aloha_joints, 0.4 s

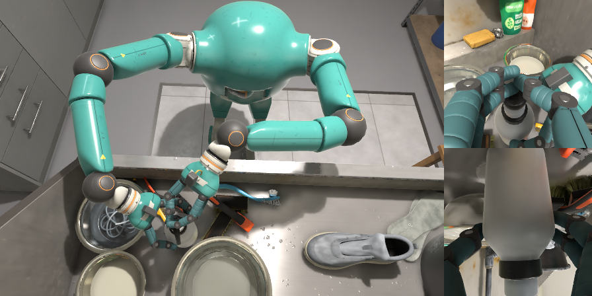R joints -21 145 45 71 -5 54 17, 658 -194 105, 27 70 -66, -93 37 0, 76, tips 0 -46 146, 12 48 147, -12 46 147. L joints 140 34 -71 84 -128 55 -33, 656 -197 223, 72 -57 -40, -62 -78 -2, 0, tips 0 3 145, 12 -6 146, -12 -5 146. Torso joints 240. Camera 766 -89 848, -42 0 -91, -2 100 1
[2.439, 0.592, -1.247, 1.474, -2.227, 0.964, -0.571, 0.00, 0.000, 0.003, 0.145, 0.012, -0.006, 0.146, -0.012, -0.005, 0.146, -0.361, 2.525, 0.792, 1.237, -0.088, 0.945, 0.304, 0.60, 0.000, -0.046, 0.146, 0.012, 0.048, 0.147, -0.012, 0.046, 0.147, 0.240]

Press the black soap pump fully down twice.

[2.476, 0.647, -1.210, 1.548, -2.175, 1.025, -0.574, 0.07, 0.000, 0.018, 0.151, 0.012, -0.021, 0.151, -0.012, -0.021, 0.151, -0.360, 2.521, 0.790, 1.236, -0.089, 0.950, 0.303, 0.87, 0.000, -0.066, 0.146, 0.012, 0.067, 0.147, -0.012, 0.066, 0.147, 0.241]
